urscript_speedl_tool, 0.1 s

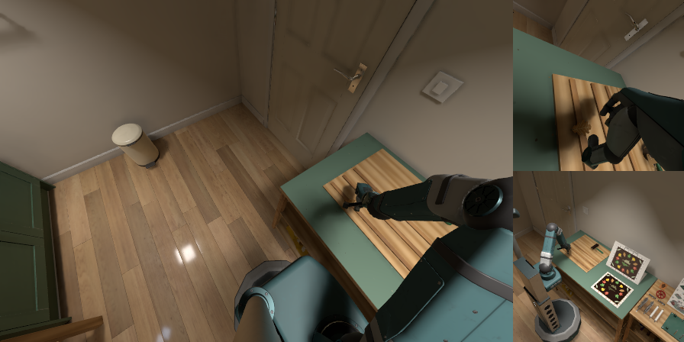R 424 739 285, 12 99 -5, 32 0 95, 26, tips 16 18 106, 16 75 107, 6 43 74. Base. Head 58 60. Camera 788, 0 87 50, 100 0 0

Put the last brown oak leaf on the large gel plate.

speedl(in_tool([0.018, -0.003, 0.058, 0.00, 0.00, 0.00]), a=5)
rq_move(186)
set_thumb([0.000, 0.000, 0.000])
set_index([0.000, 0.000, 0.000])
set_middle([0.000, 0.000, 0.000])
set_base([0.000, 0.000, 0.00])
set_head([0.00, 0.00])
